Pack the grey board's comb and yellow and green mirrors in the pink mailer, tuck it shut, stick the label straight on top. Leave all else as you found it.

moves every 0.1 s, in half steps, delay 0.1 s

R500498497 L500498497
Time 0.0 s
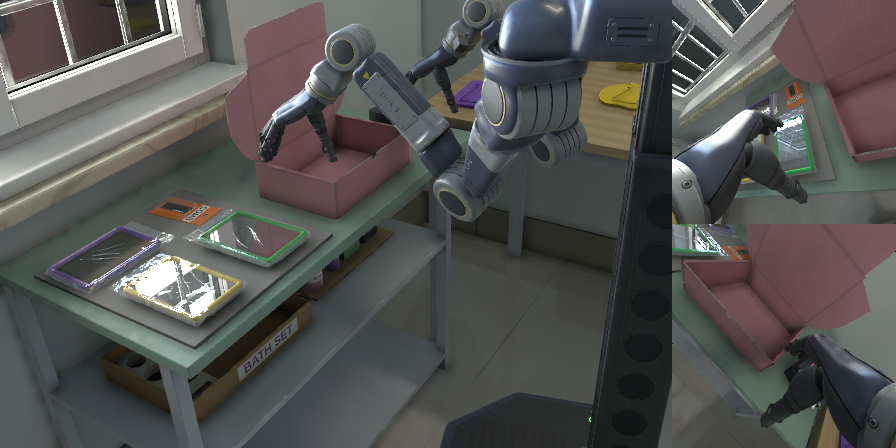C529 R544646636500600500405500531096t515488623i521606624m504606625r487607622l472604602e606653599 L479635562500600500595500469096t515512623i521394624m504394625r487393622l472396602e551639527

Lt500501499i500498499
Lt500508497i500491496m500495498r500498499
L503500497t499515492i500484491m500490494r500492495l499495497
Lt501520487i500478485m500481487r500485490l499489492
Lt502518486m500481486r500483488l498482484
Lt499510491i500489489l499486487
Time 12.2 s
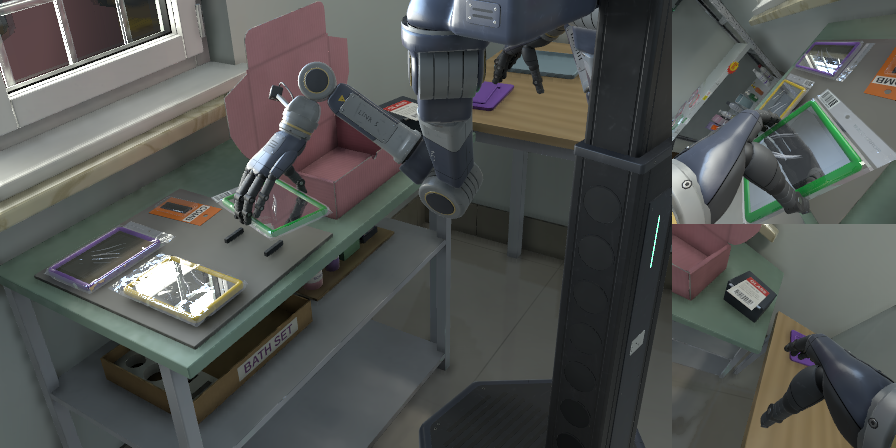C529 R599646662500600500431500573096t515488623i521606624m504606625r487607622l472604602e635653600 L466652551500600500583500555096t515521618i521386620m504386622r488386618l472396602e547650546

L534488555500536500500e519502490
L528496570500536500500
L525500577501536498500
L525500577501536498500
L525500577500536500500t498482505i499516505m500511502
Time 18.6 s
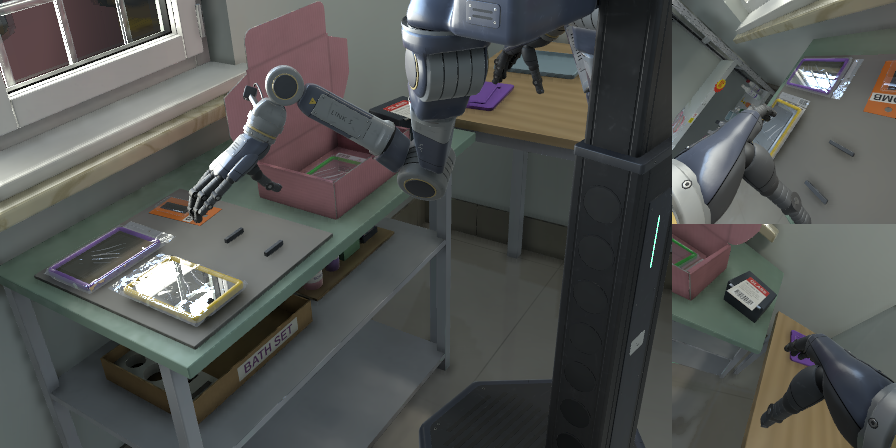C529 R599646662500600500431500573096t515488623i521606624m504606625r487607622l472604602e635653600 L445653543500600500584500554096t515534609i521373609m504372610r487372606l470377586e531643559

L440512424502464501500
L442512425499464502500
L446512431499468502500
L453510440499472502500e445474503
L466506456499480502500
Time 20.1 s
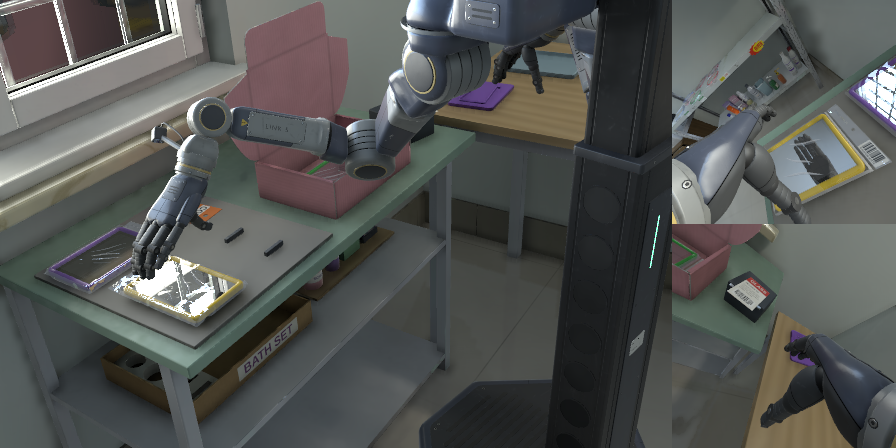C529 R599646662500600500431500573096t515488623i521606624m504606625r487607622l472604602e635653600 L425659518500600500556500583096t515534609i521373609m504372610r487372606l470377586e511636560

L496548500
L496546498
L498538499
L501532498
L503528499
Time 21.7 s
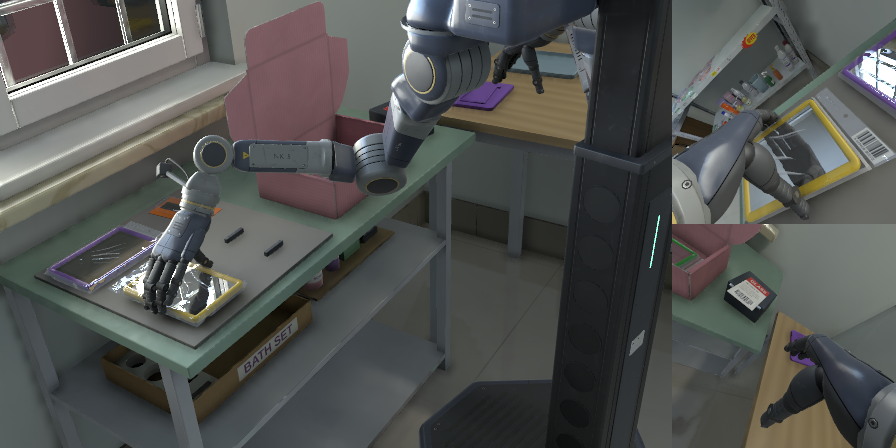C529 R599646662500600500431500573096t515488623i521606624m504606625r487607622l472604602e635653600 L424674518499600500556501583096t515526616i521385620m504385621r488386618l472391599e514641556

L502504501t500500499m500497497r500501500
Lt500493503i500502501m500503501l500503502
Lt500495503i500505503r500499500
Lt500496502r500500501
L501500498i500507503m500504502r500501501l500502502
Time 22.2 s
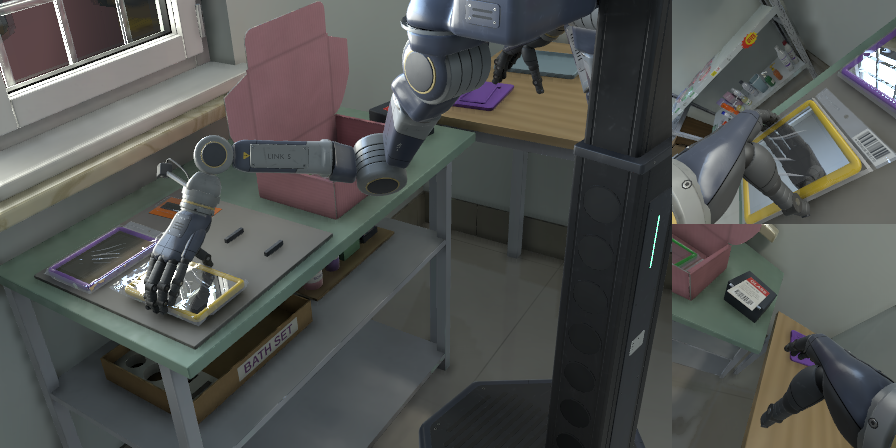C529 R599646662500600500431500573096t515488623i521606624m504606625r487607622l472604602e635653600 L424675519499600500556500583096t515523617i521385619m504385620r487385617l472393600e515641556

hold
Lr500503501
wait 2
L501500498t499497501i500508503m500505501
L501498498
L501496498t498496501i500509503
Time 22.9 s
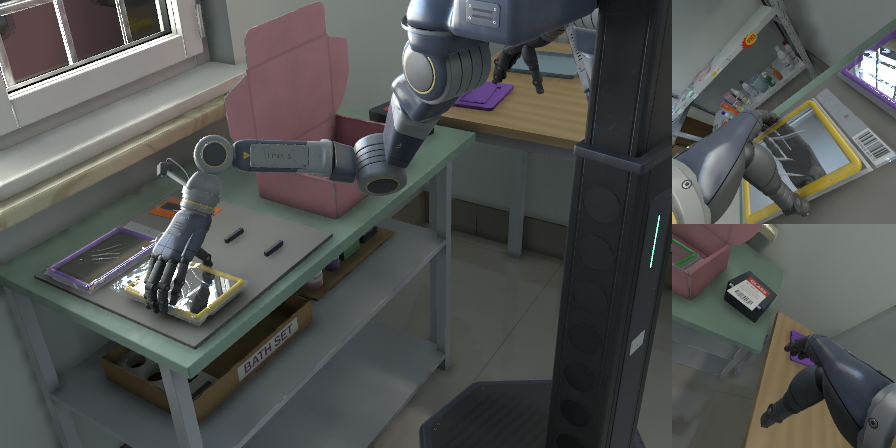C529 R599646662500600500431500573096t515488623i521606624m504606625r487607622l472604602e635653600 L424675518500600500556500583096t516523617i521386619m504385621r487386618l472396602e515641556

L501492498t497495501r500503501
L501490498t497495502i500510504m500505502
L501488498
L501484498t497494502i500512505m500507502r500504501
L501480498t498492502m500506501
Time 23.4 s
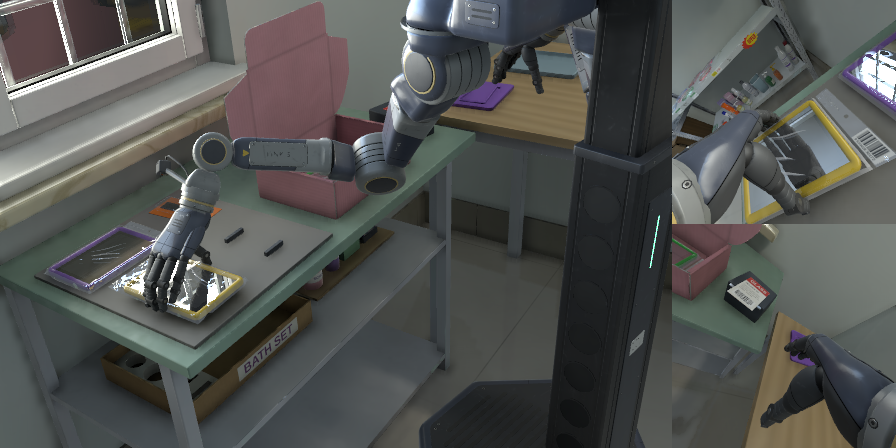C529 R598646662500600500431500573096t515488623i521606624m504606625r487607622l472604602e635653600 L424673518500600500556500583096t515523617i521386620m504386621r487387618l472396602e514640557

L501476498t498490503i499512504
L501480498
Lt498489503i499514504
Lt498488504m501506502
hold
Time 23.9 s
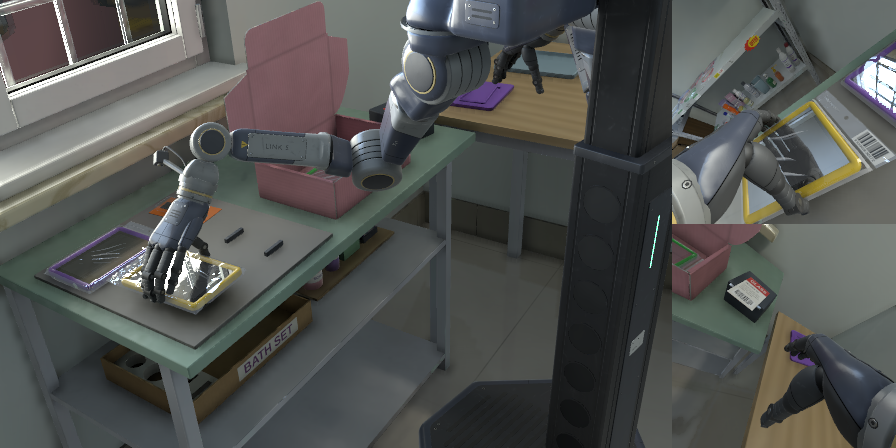C529 R598646662500600500431500573096t515488623i521606624m504606625r487607622l472604602e635653600 L424669518500600500556500583096t515522618i521386620m504386621r487387618l472396602e513639558

Lt498486504i500515505m501507502r501505502
L504494502
L509488506500504500500t498484504i499516505m500508501
L516476513500510500500i499517505r500506502e513498510
L524462521500516500500
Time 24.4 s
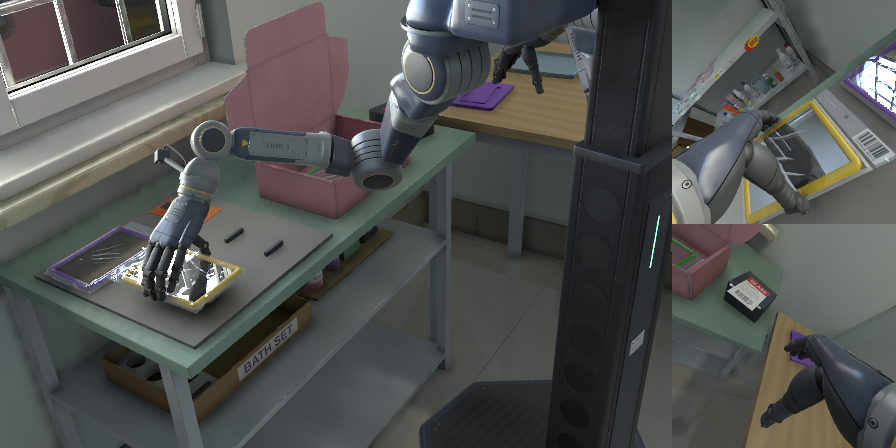C529 R598646662500600500431500573096t515488623i521606624m504606625r487607622l472604602e635653600 L425667519500600500558500582096t515521618i521386620m504386621r488387618l472396602e514639558

L533450531500522500500
L541442536500528500500
L547442543500532500500t497486504r501507502
L552450552501532498500
L559464561501534498500
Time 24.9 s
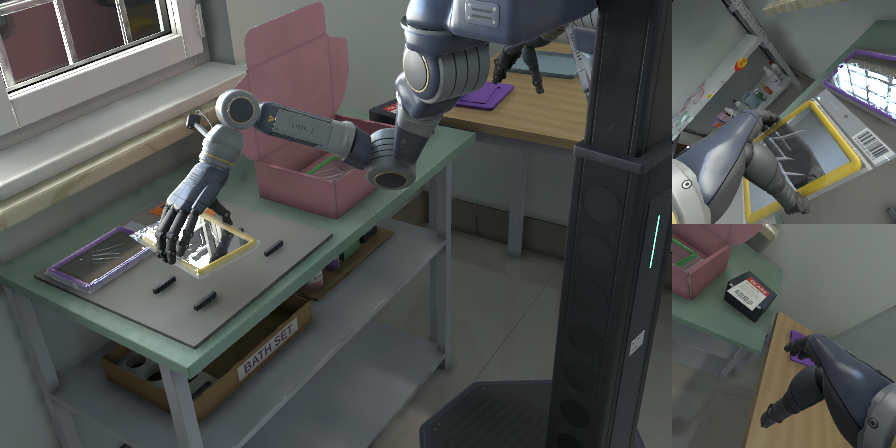C529 R599646662500600500431500573096t515488623i521606624m504606625r487607622l472604602e635653600 L435653529499600500576501565096t515522618i521386620m504386621r487387618l472396602e523641560

L565482569500536500500e562520491
L569494575500536500500
L572498577501536498500
L572500577501536498500
L570500578501536498500
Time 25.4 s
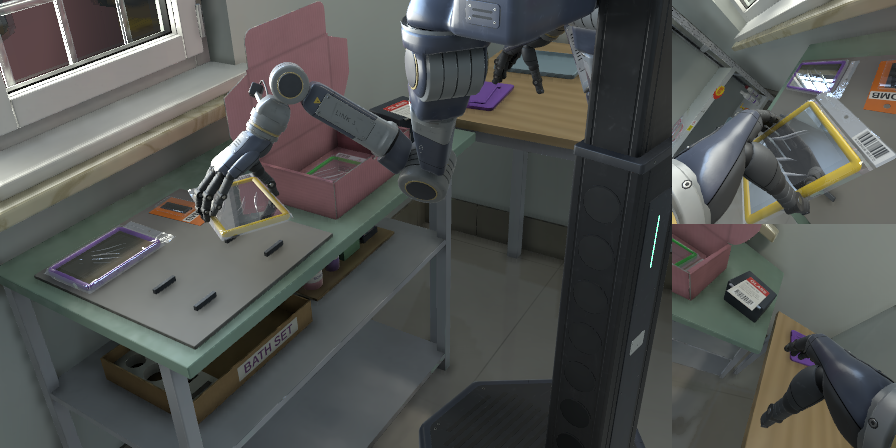C529 R599646662500600500431500573096t515488623i521606624m504606625r487607622l472604602e635653600 L454650550499600500593501536096t515522618i521387620m504387621r488387618l472396602e541648553

L566500581501536498500
L564500582501536498500t497487504
L559500584501536498500e529504482
L555500587501536498500e525500493
L550500589501536498500e519498501
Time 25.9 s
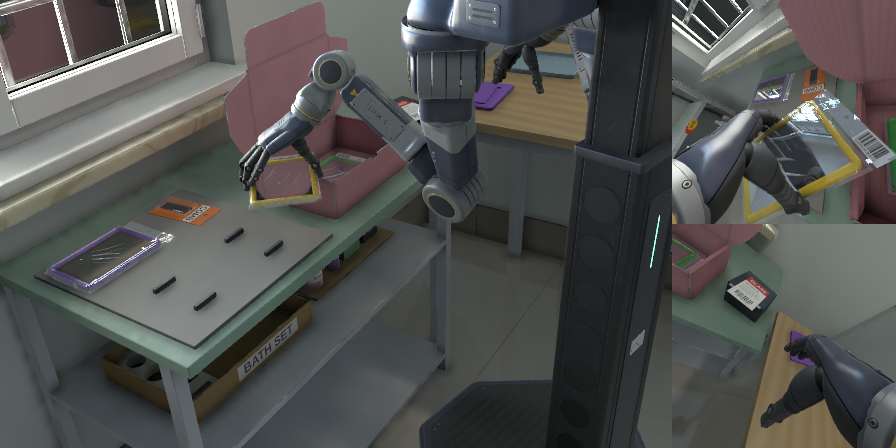C529 R599646662500600500431500573096t515488623i521606624m504606625r487607622l472604602e635653600 L471650573500600500600500502096t515523618i521387620m504387621r488388618l472396602e549650546

L547500592500536500500e515494510
L543500595502538501500
L539500596503538499500
L536500597501536498500
L536500597500536500500t496487503r501507503
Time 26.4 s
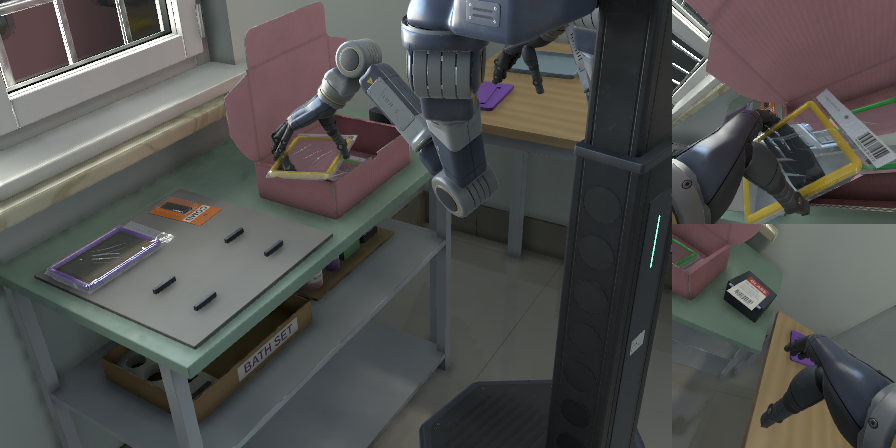C529 R599646662500600500431500573096t515488623i521606624m504606625r487607622l472604602e635653600 L483650599500600500595500468096t515523618i521387620m504387621r488388618l472396602e552647551

L534508592502534501500
L528522580502530501500
L517542559503522499500i500517505m501507502r500510503
L504562532503512499500e502510484
L497568512
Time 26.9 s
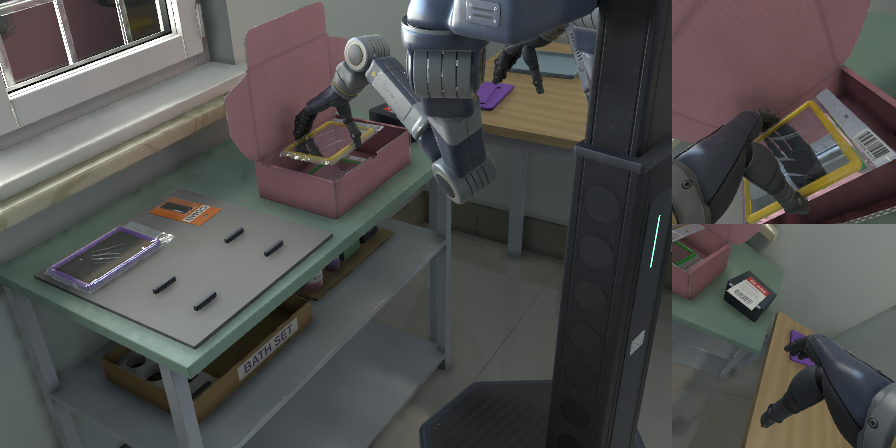C529 R599646663500600500431500573096t515488623i521606624m504606625r487607622l472604602e635653600 L490657621500600500582500443096t515522618i521387620m504387621r488388619l472396602e553647552

L495560502
L496550498
L497538497
L499528497
L501522498500500500500
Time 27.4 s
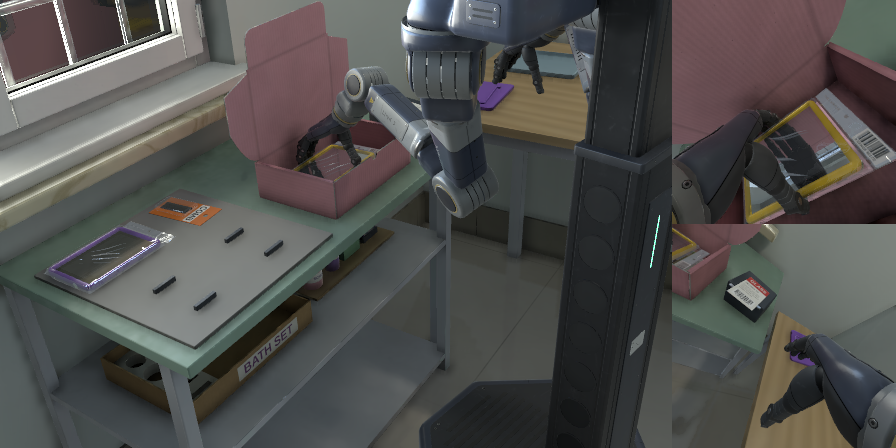C529 R599646662500600500431500573096t515488623i521606624m504606625r487607622l472604602e635653600 L489672622500600500582500443096t515522618i521387620m504387621r487388619l472396602e552650546

L501514498t501494503i500509503m500503501r500505502l500499500
L499506497t499500500i500500501m500500501r500500501
Lt500501499i500498499m500498499r500498499l500499499
Lt499502499i500497498m500497498r500497498l500498498
Lt499503498i500497497m500496497r500497497l500496497
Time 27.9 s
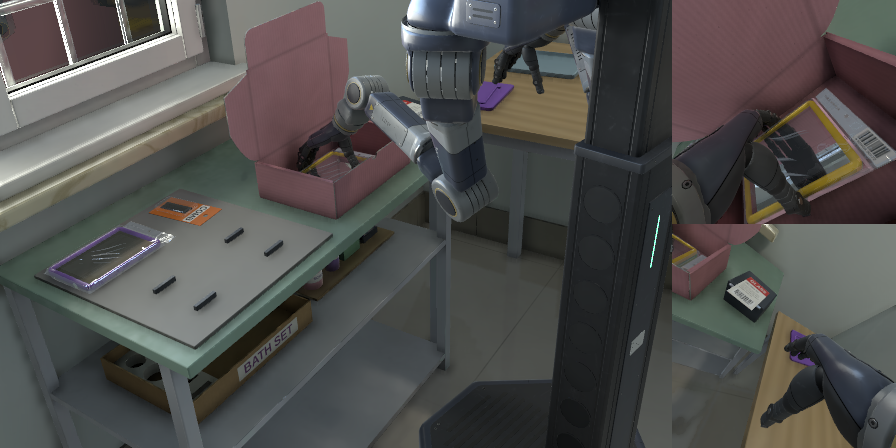C529 R599646662500600500431500573096t515488623i521606624m504606625r487607622l472604602e635653600 L489675622500600500582500443096t516524617i521385619m504385621r487386619l472395602e551650546

Lt501505496i500494495m500494495r500493494l500491493
Lt498503497i500495496r500493494l500488491
Li500497498
Lt499499500
Lr500499500l500499499
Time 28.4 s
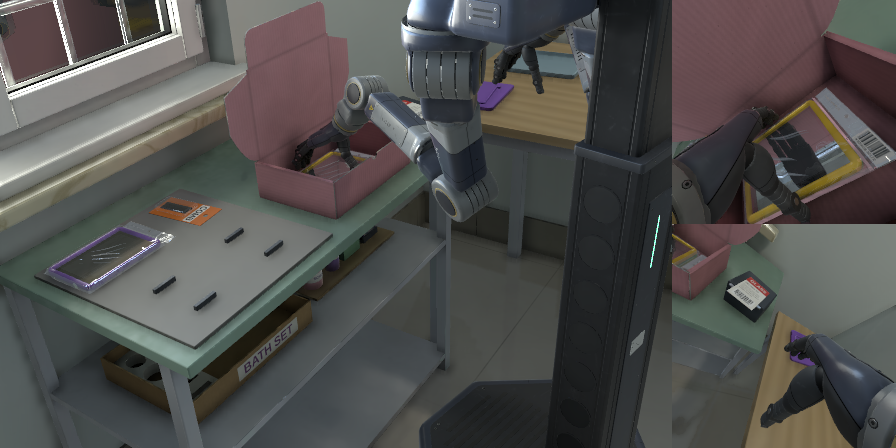C529 R599646662500600500431500573096t515488623i521606624m504606625r487607622l472604602e635653600 L489675622500600500582500443096t515528614i521379615m504379615r487378612l472382591e551650546

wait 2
L502486496
L502470496
L504446495
L507426492
L506416490
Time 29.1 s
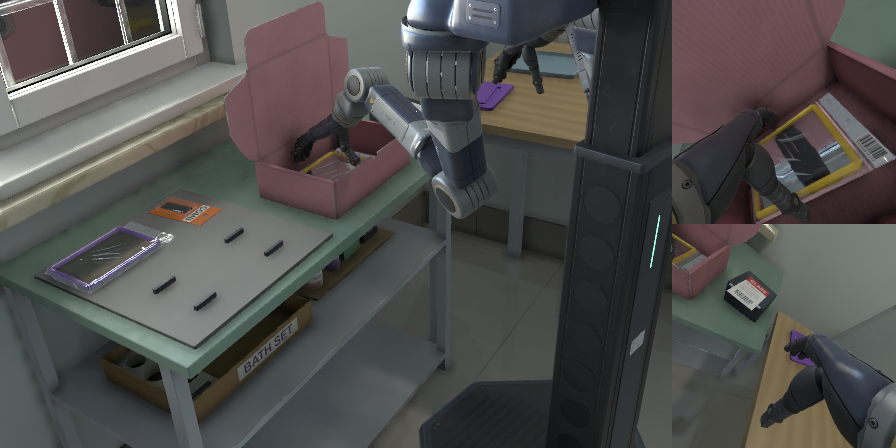C529 R599646662500600500431500573096t515488623i521606624m504606625r487607622l472604602e635653600 L490666622500600500582500443096t515528614i521379615m504379615r487377612l472382591e552648550

L500416483499504502500t500496502i500505503m500503503r500505503l500504504e506478537
L483432461498514506500t500488507i500513508m500511508r500513508l500511509e498488521
L465454438499522508500i500512508l500512509
L450478421498528510500i500511507m500512507r500512507l500511508
L444494415498532510500t500496502i500512504m500512503r500511503l501509506
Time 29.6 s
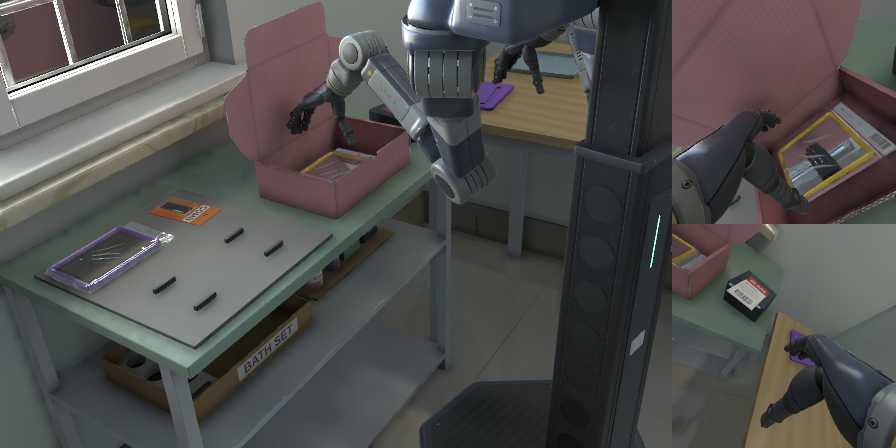C529 R599646663500600500431500573096t515488623i521606624m504606625r487607622l472604602e635653600 L485649612495600500575503433096t515517620i521390622m504389623r487389619l472393600e549647552

L440500413499534513500t500497502i500513503m500512502r500511502l501508505
L442502414499536513500t500496502i500512501m500511500r500512500l501507504
L442502414497534512500t500491503i500506499m500511500r500511500l500507503
L441502416497534512500t500489502m500505500r500505500l500504502e465502496
L440502419499534513500t500491501i500499498m499505500r500504500e459496509
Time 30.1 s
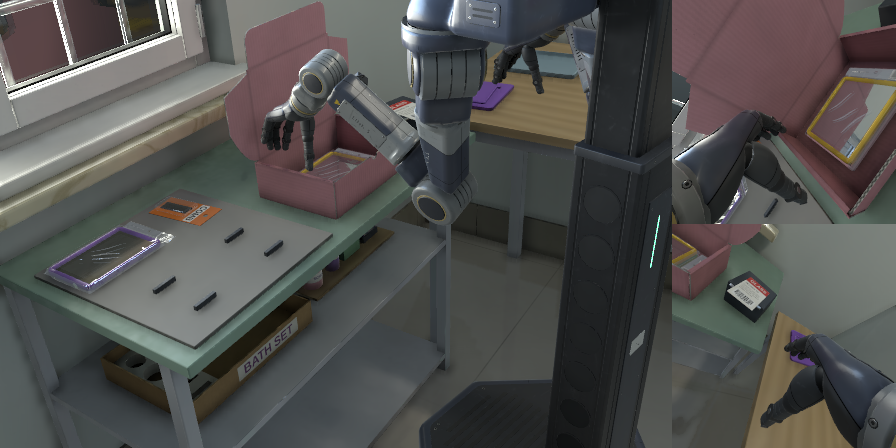C529 R599646662500600500431500573096t515488623i521606624m504606625r487607622l472604602e635653600 L469649589484599501549509413087t515509624i521408626m505406625r488407621l472405607e540651545

L439502428499534513500t500494500i500501499l500502501e451492515
L437504442497534512500t500495500e442486522
L435506458497534512500t500495500m500501500e436480524
L432508477499536513500t500494501i500504501m500502500
L429508493498536514500t500497500i500501500m501500500
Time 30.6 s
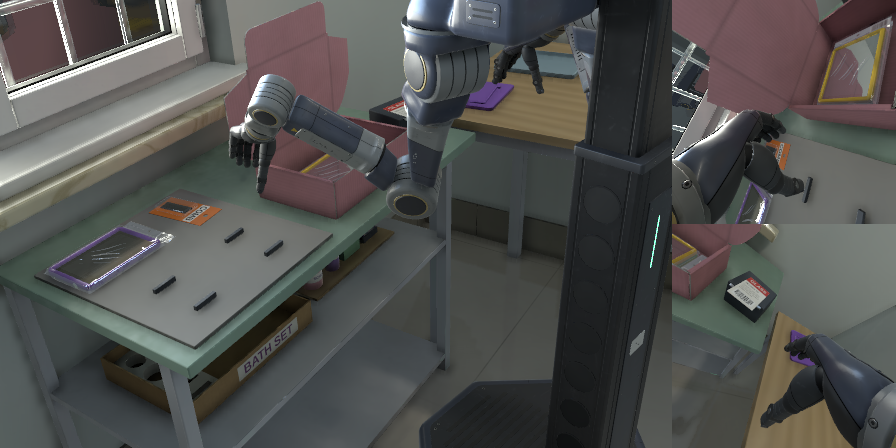C529 R599646662500600500431500573096t515488623i521606624m504606625r487607622l472604602e635653600 L451650573474596507517512402074t515499624i521409625m504409625r488409621l472407608e524647550

L425508509497534514500
L423510525497532512500i500498500m500499500
L421512539499534513500
L420512549498534514500
L418512553498534514500e432448509
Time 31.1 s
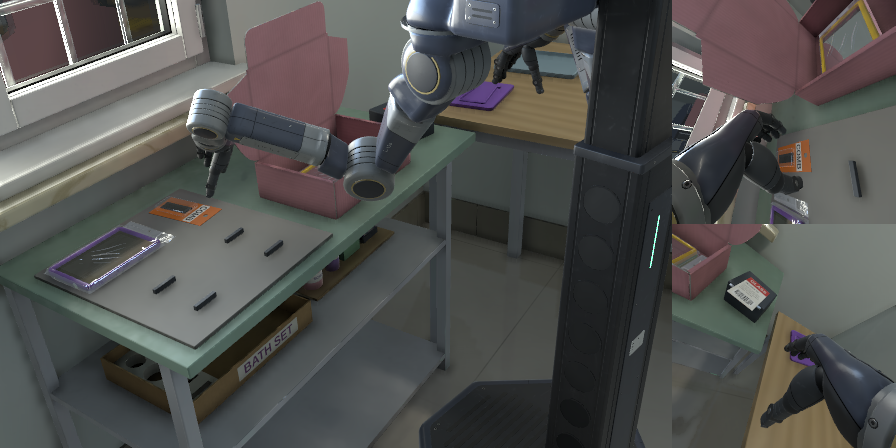C529 R598646662500600500431500573096t515488623i521606624m504606625r487607622l472604602e635653600 L429653580467593515483510402072t515496624i521409625m504409625r488409621l472407608e504637553

L419512556498532514500e427440505
L424512553499530513500e428438497
L434510546500528511500
L454506533501520509500
L473504519500512506500
